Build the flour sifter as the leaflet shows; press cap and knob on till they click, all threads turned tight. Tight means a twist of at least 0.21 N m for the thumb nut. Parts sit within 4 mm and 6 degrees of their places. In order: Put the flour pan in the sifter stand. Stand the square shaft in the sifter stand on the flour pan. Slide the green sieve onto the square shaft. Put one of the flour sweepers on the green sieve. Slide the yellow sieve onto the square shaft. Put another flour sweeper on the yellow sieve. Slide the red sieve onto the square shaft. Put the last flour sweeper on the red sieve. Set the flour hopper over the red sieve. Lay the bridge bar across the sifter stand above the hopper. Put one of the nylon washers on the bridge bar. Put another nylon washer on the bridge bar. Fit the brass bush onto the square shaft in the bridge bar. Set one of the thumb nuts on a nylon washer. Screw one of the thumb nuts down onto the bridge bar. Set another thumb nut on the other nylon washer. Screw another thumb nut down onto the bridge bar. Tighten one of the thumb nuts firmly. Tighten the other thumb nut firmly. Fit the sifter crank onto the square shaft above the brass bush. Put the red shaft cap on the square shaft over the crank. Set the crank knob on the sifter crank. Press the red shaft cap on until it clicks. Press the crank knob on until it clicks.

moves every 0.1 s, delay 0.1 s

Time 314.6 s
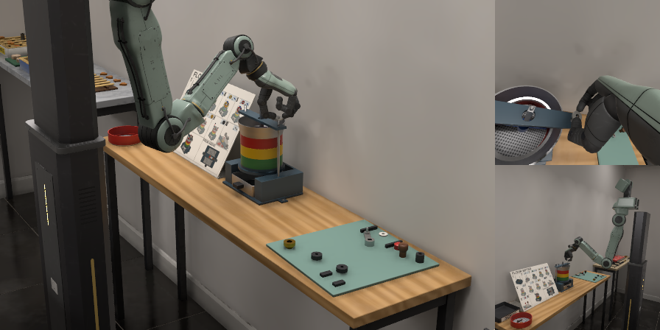C521 R524679827501600503599498513008t522537629i524573631m508554576r486551567e442667765

hold
R500501500
R500500500
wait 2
R500504500502500500500
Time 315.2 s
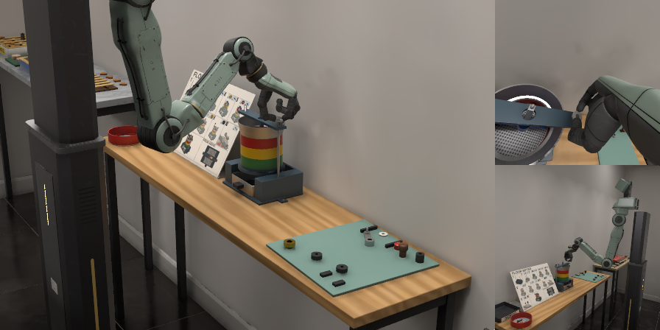C521 R524680827501600503599498513008t522537629i524573631m508554576r486551567e441667765

R500508499505500501500
R500509499505500502500
R500507499t502507498i502492496
R500504500501500500500
